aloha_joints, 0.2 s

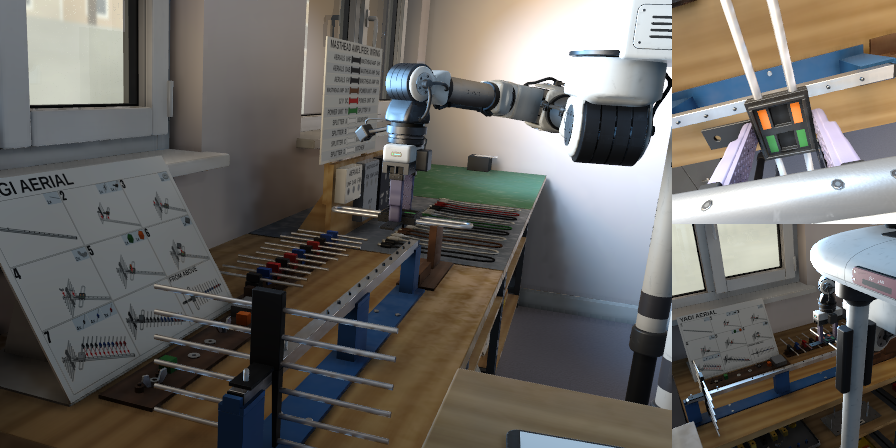R joints 80 92 -82 137 -83 95 58, 556 -65 191, 0 0 -100, -1 -100 0, 56. Torso joints 606. Base. Camera 282 1065 410, 32 -92 -21, -94 -34 6
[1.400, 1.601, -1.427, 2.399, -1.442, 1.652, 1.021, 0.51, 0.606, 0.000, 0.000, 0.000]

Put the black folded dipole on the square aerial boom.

[1.211, 1.633, -1.423, 2.413, -1.413, 1.622, 1.223, 0.42, 0.606, 0.000, 0.000, 0.000]
